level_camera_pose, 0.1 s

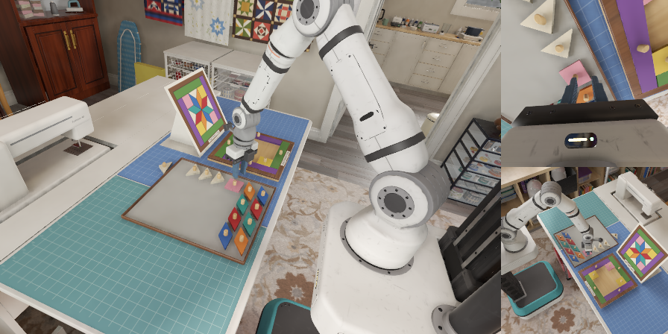R 34 601 771, 0 100 1, 69 -1 72, 28. Base. Camera 662, 7 59 80, 99 -12 0
R508650443500600501569499572028 B500500500

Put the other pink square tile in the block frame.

R506651439500600501569500572028
